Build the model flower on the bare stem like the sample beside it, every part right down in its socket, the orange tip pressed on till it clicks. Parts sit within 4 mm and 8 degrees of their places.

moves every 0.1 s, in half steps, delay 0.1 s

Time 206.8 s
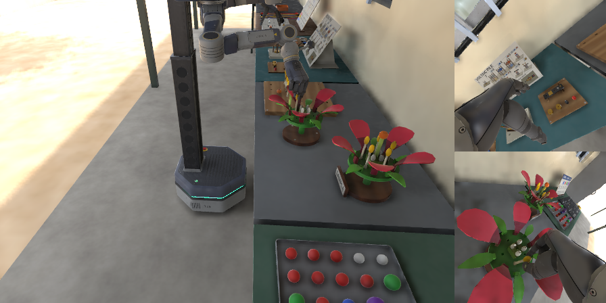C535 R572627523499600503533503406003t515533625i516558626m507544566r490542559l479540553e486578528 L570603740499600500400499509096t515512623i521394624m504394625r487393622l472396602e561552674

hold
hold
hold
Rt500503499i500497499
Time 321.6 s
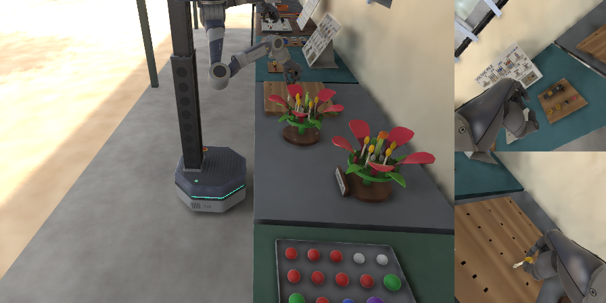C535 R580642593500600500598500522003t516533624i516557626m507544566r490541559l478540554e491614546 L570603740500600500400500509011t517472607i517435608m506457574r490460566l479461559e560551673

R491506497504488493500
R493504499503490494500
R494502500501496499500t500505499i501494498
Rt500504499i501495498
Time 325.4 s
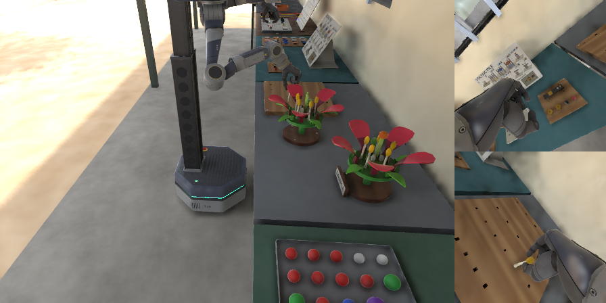C535 R579647593503600501594497533012t516528624i516564625m507544568r490541560l478540555e487615546 L570603739500600500400500509011t517472607i517435608m506457574r490460566l479461559e560551673

R497490503i500503500m500500502r500500502l500500502
R499478501t500499500m500500502
R497452500m500500502r500500502
R497428497499500499500r500500502l501500502e526468475
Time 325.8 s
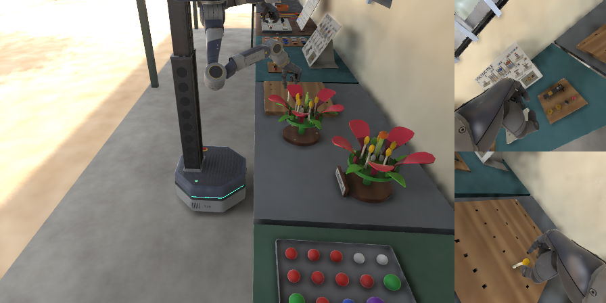C535 R579642593503600501594497533019t515524624i515571625m507545572r490541563l478540557e488613545 L570603739500600500400500509011t517472607i517435608m506457574r490460566l479461559e560551673

R497414486499502499500r500500502e527456468
R496410466496504499500m500499501
R496416434491508497500r500499501l500499501
R495428403488512495500m500499501r500499501
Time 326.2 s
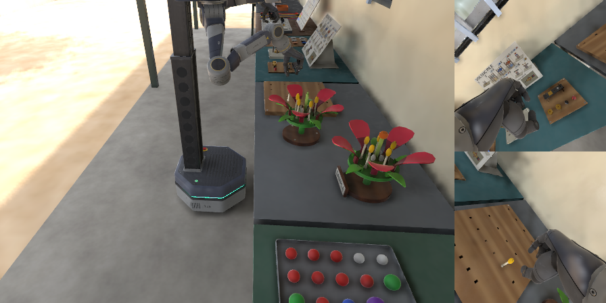C535 R579625587505600498595496531019t515524624i515571625m507544573r490541565l479540559e492606539 L570603740500600500400500509011t517472607i517435608m506457574r490460566l479461559e560551673

R494452383487514493500e457468479
R493478376484514493500e450478486
R493492373483516495500l501500500e453488495
R494500374483516495500e459494500
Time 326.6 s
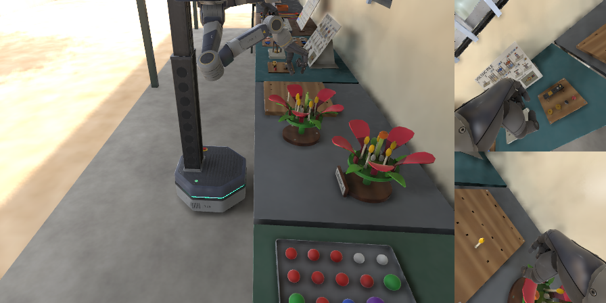C535 R578617561508599487597495522019t515524624i515571625m507543574r490540566l478539559e484599535 L569603739500600500400500509011t517472607i517435608m506457574r490460566l479461559e560551673

R496510381483514495500e465500503
R493522396484512496500e472506507
R494536427489510498500e479516511
R496542458493506499500e485520513
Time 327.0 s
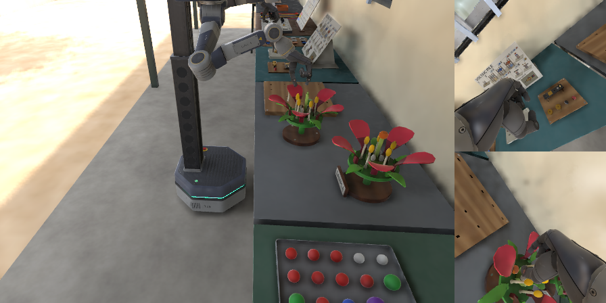C535 R577620535509596475599494512019t515524624i515571625m507543574r490540566l479539559e476599535 L570603739500600500400500509011t517472607i517435608m506457574r490460566l479461559e560551673

R498534485
R500518497
R499508504
hold
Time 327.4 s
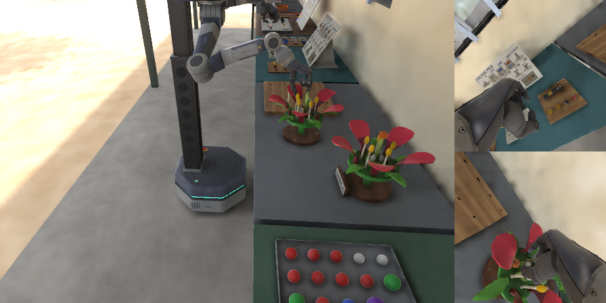C535 R578627532509596473599494511019t515524624i515571625m507543574r490540566l479539559e473602538 L570603739500600500400500509011t517472607i517435608m506457574r490460566l479461559e560551673

R497498503
hold
hold
hold
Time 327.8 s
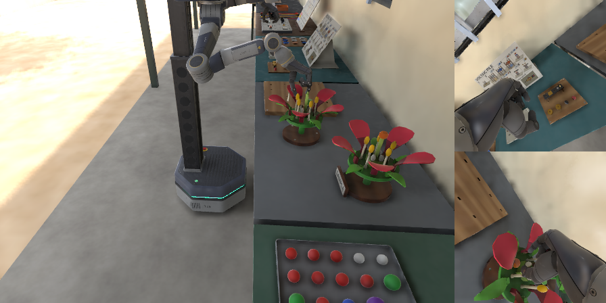C535 R577627532509596473599494511019t515524624i515571625m507543574r490540566l479539559e473602538 L570603739500600500400500509011t517472607i517435608m506457574r490460566l479461559e560551673

hold
hold
hold
hold
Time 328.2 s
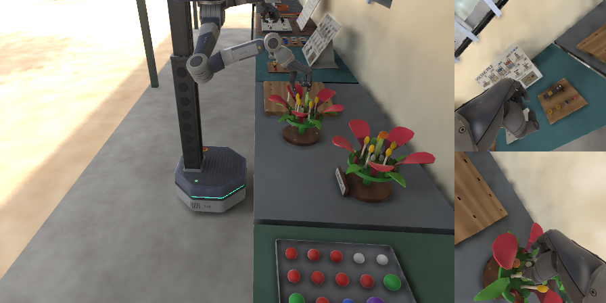C535 R577627532509596473599494511019t515524624i515571625m507543574r490540566l479539559e473602538 L570603739500600500400500509011t517472607i517435608m506457574r490460566l479461559e560551673

hold
hold
hold
hold
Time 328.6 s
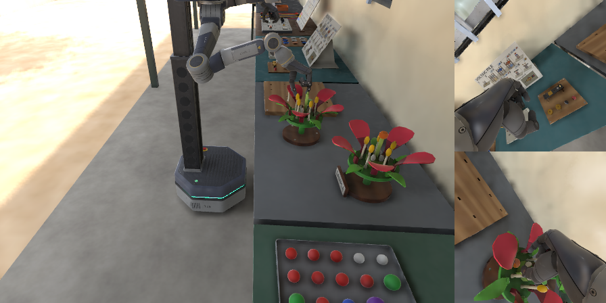C535 R577627532509596473599494511019t515524624i515571625m507543574r490540566l479539559e473602538 L570603739500600500400500509011t517472607i517435608m506457574r490460566l479461559e560551673

hold
hold
hold
hold
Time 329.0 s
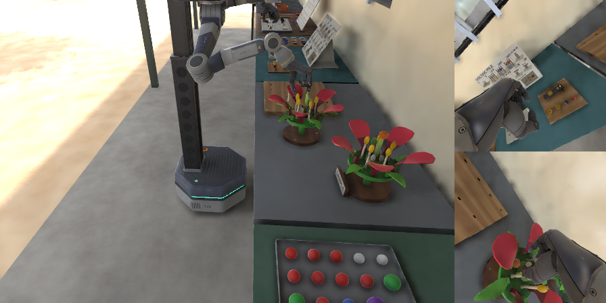C535 R577627532509596473599494511019t515524624i515571625m507543574r490540566l479539559e473602538 L570603739500600500400500509011t517472607i517435608m506457574r490460566l479461559e560551673

hold
hold
R499498504
R499500504
R497504503499502499500
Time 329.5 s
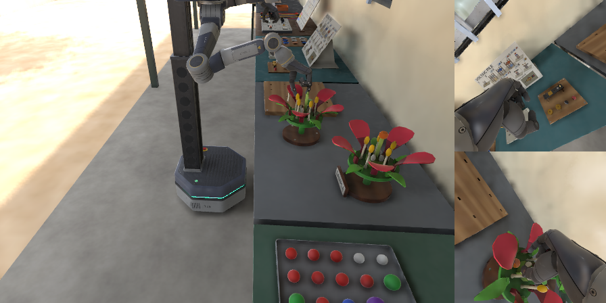C535 R578627532509596473599494511019t515524624i515571625m507543574r490540566l479539559e473602538 L570603739500600500400500509011t517472607i517435608m506457574r490460566l479461559e560551673

R499512499
R500520497
R500526494
R501526493
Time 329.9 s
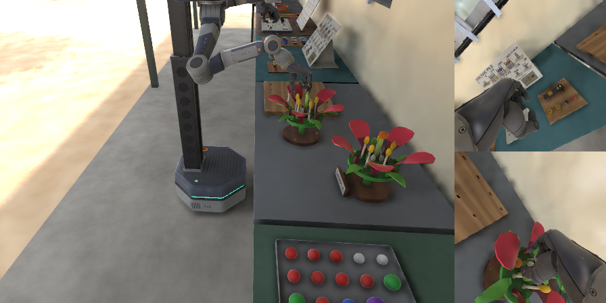C535 R578630531509596473599493510019t515524624i515571625m507543574r490540566l479539559e473605539 L570603739500600500400500509011t517472607i517435608m506457574r490460566l479461559e560551673

R501526493
R500524494
R498518496
R499512499
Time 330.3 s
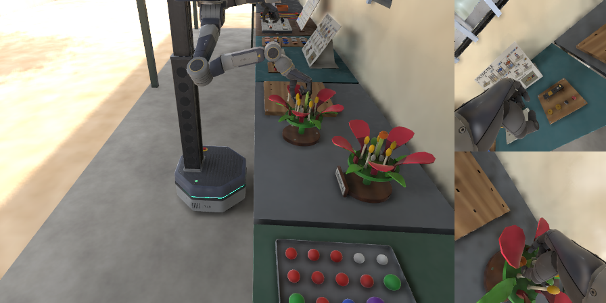C535 R578636529509596473599493510019t515524624i515571625m507543574r490540566l479539559e472607541 L570603739500600500400500509011t517472607i517435608m506457574r490460566l479461559e560551673

R500506500
hold
hold
R497498503
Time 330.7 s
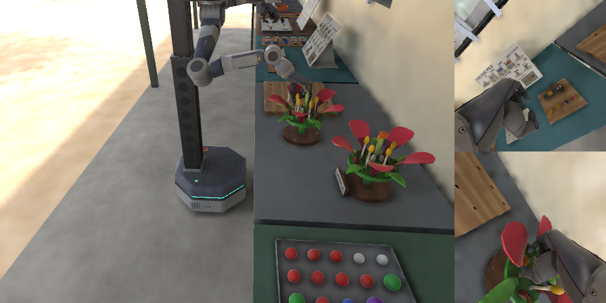C535 R579638529509596472599493510019t515524624i515571625m507543574r490540566l479539559e473608541 L570603739500600500400500509011t517472607i517435608m506457574r490460566l479461559e560551673

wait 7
R499502501
R500508500
R500512497
R500512497
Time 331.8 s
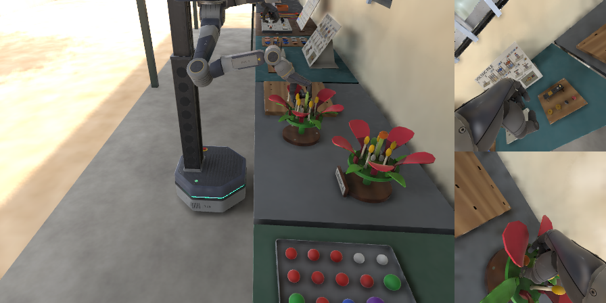C535 R579639529509596473599493510019t515524624i515571625m507543574r490540566l479539559e472608542 L570603739500600500400500509011t517472607i517435608m506457574r490460566l479461559e560551673

R499510499
R499506499
hold
hold
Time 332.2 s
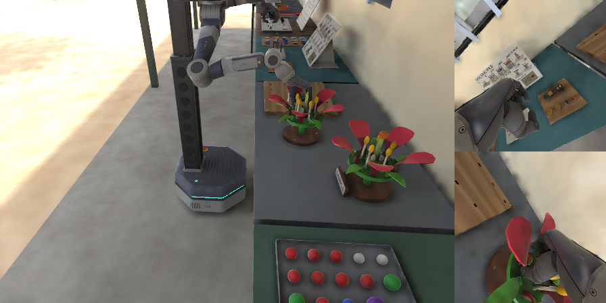C535 R579641528509596473599493510019t515524624i515571625m507543574r490540566l479539559e472609543 L570603739500600500400500509011t517472607i517435608m506457574r490460566l479461559e560551673

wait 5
Rt500505500i500496500
hold
hold
Rt500504500i500496500
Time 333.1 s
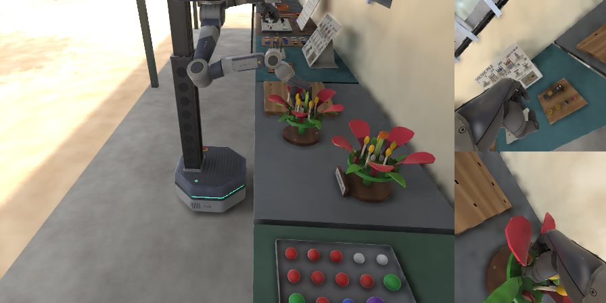C535 R579641528509596473599493510013t515528624i516568625m507543574r490540566l479539559e472609543 L570603739500600500400500509011t517472607i517435608m506457574r490460566l479461559e560551673

Rt500504500
Ri500496500
Rt500504500i500496500
Rt500502499i500498499
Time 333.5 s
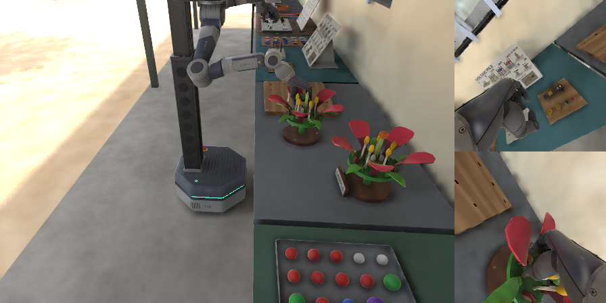C535 R579641528509596473599493510009t515531625i515565625m507543574r490540566l479539559e472609543 L570603739500600500400500509011t517472607i517435608m506457574r490460566l479461559e560551673

Rt500506498i500495498m500500498r500500498l500500498
Ri501494498m500500497r500500497
Rt501507498m500500497r500500497l501500497
Rm500500497r500500497
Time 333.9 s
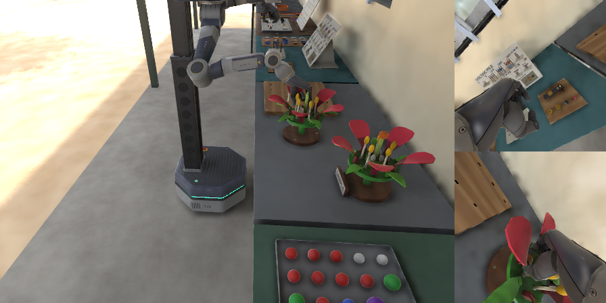C535 R579641528509596472599493510007t515532624i516564625m507544571r490540563l479539557e472609543 L570603739500600500400500509011t517472607i517435608m506457574r490460566l479461559e560551673

Rt501506499m500500497r500500497l501500498
Rm500500497r500500497l500500498
Rm500500497r500500497l500500498
hold
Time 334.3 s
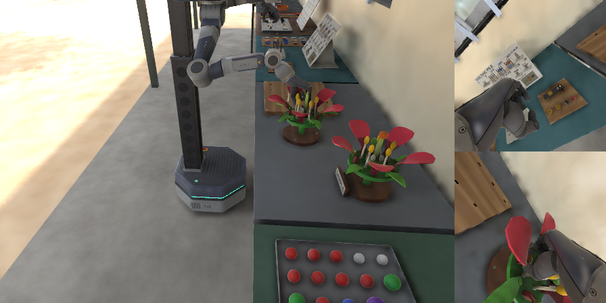C535 R579641528509596472599493510007t515532624i516564625m507544568r490540560l479539555e472609543 L570603739500600500400500509011t517472607i517435608m506457574r490460566l479461559e560551673

Rm500500497r500501498l500501498
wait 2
Rm500501500r499502499l500501499
R499494501
R499488501e503490491
R499482504e502486489
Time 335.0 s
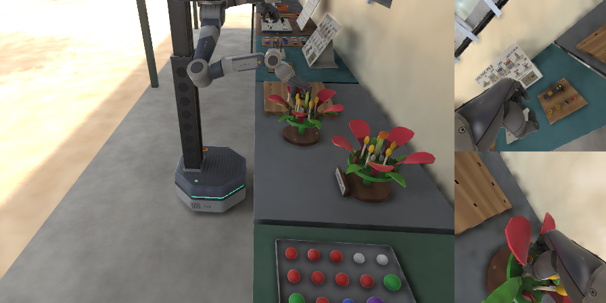C535 R579641528509596473599493510007t515532624i516564625m507545565r490543557l478541552e473608542 L570603739500600500400500509011t517472607i517435608m506457574r490460566l479461559e560551673

R502472507
R505460510
R506450511
R506444511
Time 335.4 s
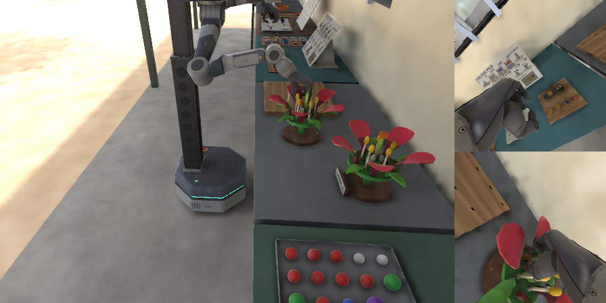C535 R580634529509596472599493510007t515532624i516564625m507545565r490543557l478541552e474605539 L570603739500600500400500509011t517472607i517435608m506457574r490460566l479461559e560551673

R506442514
R506442514
R508442512e520464478
R508442512
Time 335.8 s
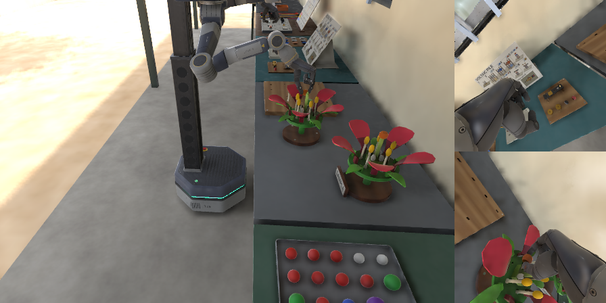C535 R581623531509596472599493510007t515532624i516564625m507545565r490543557l478541552e477600536 L570603739500600500400500509011t517472607i517435608m506457574r490460566l479461559e560551673

R505448510
R502458507t502506498
R500468506503498500500
R500476508503496500500
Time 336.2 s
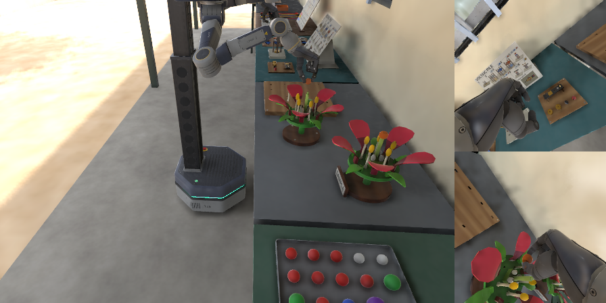C535 R583612533509596473599493510007t515532624i516564625m507545565r490543557l478541552e482593532 L570603739500600500400500509011t517472607i517435608m506457574r490460566l479461559e560551673

R505486515501492501500
R509492525501488501500
R515496536506482503500
R520498543509478503500e527492498
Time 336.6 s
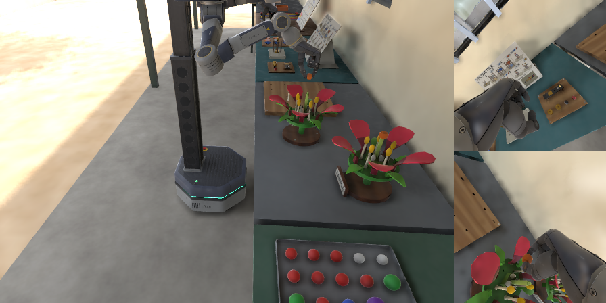C535 R584609536510596475599494516007t516532624i516564625m507545565r490543557l478541552e484592532 L570603739500600500400500509011t517472607i517435608m506457574r490460566l479461559e560551673

R523498549509476503500e530490498
R525498553507474504500
R523498554507472504500
R523498554507472504500
